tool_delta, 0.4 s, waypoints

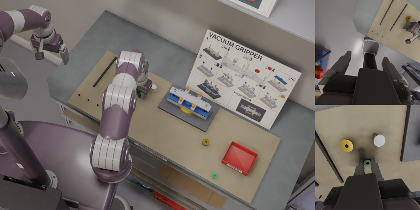R -30 1604 901, 1 100 -1, 87 -1 -48, 23. L -348 1257 859, 1 100 0, 97 0 -25, 94. Base. Camera 1627, 3 88 47, 100 -3 0

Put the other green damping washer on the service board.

R500500503500500500495 L499500500
